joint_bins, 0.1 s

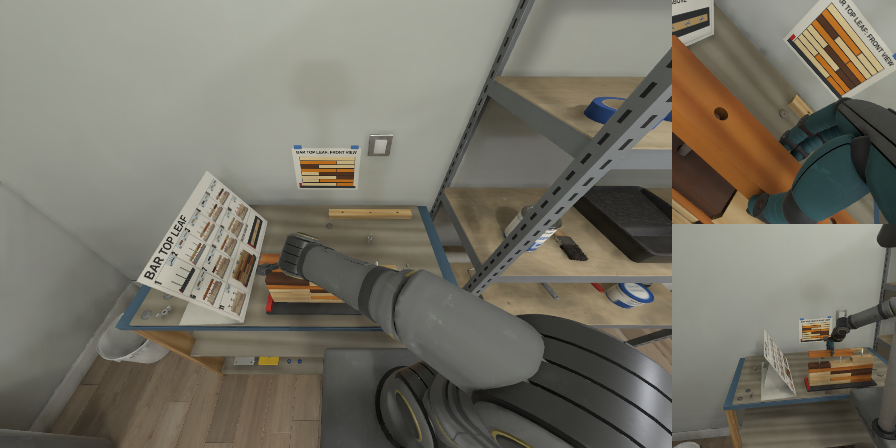R joints -21 -11 27 128 -36 40 74, 343 234 221, 2 2 -100, 100 -1 2, 35, tips 13 15 104, 17 62 105, 3 62 105. Torso joints 591. Base. Head 0 47. Camera 18 159 713, 68 0 -73, 0 -100 0

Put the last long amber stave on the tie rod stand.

129 129 129 129 126 126 131 62 128 128 128 128 128 128 128 128 128 128 128 128 128 128 128
